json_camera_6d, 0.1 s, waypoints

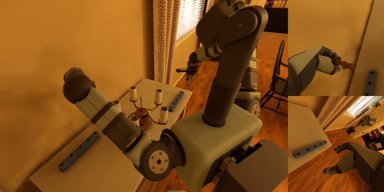R 301 -98 1039, 2 80 60, 28 -58 77, 63, tips 12 1 105, 20 77 105, 5 77 105, -9 33 55. L -365 7 873, 2 81 59, 48 51 -71, 14, tips 12 -25 104, 20 -50 105, 5 -53 105, -8 -36 47. Base. Camera 1642, -2 -80 -60
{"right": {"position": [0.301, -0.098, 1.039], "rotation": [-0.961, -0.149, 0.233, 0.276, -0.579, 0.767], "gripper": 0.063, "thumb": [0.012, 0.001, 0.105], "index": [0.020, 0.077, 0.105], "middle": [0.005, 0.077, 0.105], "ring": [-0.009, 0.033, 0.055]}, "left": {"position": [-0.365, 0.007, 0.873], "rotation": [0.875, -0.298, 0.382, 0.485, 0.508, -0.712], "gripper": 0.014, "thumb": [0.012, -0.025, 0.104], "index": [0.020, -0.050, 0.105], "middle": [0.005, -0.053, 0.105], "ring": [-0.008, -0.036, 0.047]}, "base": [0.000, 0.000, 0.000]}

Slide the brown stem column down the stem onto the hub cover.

{"right": {"position": [0.301, -0.098, 1.039], "rotation": [-0.964, -0.146, 0.224, 0.267, -0.581, 0.769], "gripper": 0.063, "thumb": [0.012, 0.000, 0.105], "index": [0.020, 0.076, 0.105], "middle": [0.005, 0.077, 0.106], "ring": [-0.008, 0.034, 0.055]}, "left": {"position": [-0.339, -0.014, 0.878], "rotation": [0.881, -0.298, 0.368, 0.473, 0.513, -0.716], "gripper": 0.000, "thumb": [0.013, -0.038, 0.100], "index": [0.019, -0.045, 0.103], "middle": [0.005, -0.046, 0.102], "ring": [-0.008, -0.035, 0.048]}, "base": [0.000, 0.000, -0.001]}
